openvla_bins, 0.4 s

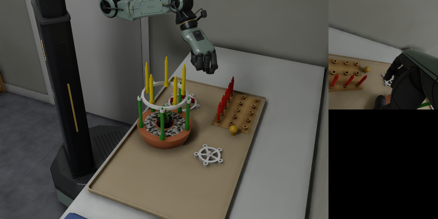R 146 -146 1338, 2 82 58, 52 49 -71, 24, tips 22 26 129, 22 85 131, 8 52 89, -13 48 79. Base. Camera 907, 0 -80 -60

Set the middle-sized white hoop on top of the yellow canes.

114 151 194 126 164 155 43 128 130 128 128 126 127 128 128 128 128 128 128 128 128 128
